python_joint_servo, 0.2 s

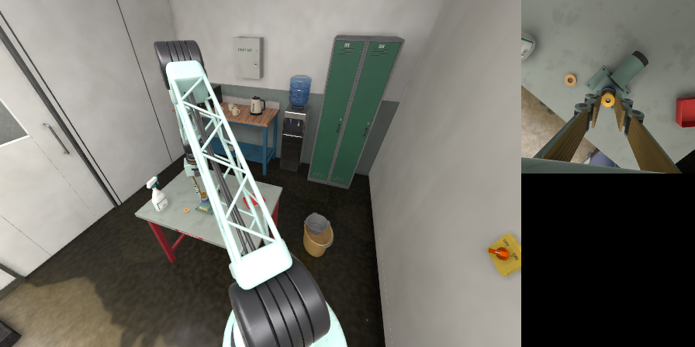R joints 42 58 94 0 28 -169, 652 -562 145, 0 0 -100, -80 -60 0, 29. Torso joints 218. Camera 11 129 981, 28 -73 -62, -93 -36 0
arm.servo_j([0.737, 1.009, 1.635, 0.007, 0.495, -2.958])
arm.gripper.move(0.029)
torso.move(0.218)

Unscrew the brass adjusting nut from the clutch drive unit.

arm.servo_j([0.736, 1.007, 1.637, 0.006, 0.496, -2.720])
arm.gripper.move(0.039)
